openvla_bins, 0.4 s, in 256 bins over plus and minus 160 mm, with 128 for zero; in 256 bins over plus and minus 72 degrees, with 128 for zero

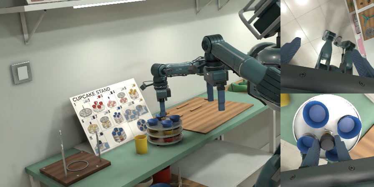R 109 91 1741, 10 96 26, -1 -26 97, 32. L 269 32 1283, 10 96 26, -12 -24 96, 110. Base. Camera 689, -10 -96 -26

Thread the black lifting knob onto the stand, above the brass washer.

127 126 127 128 128 128 51 128 128 128 128 128 128 255 128 128 128
